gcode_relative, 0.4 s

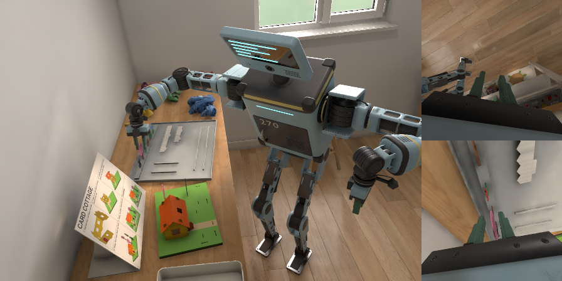R 407 -645 80, 17 12 -98, -55 83 0, 30. L 331 417 152, 0 0 -100, 100 0 0, 30. Base. Camera 1228 554 1036, -62 -54 -57, -60 79 -10

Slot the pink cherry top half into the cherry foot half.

T1 G91 G1 X0.4 Y0.8 Z0.6 A0.0 B0.0 C0.0 S2.3
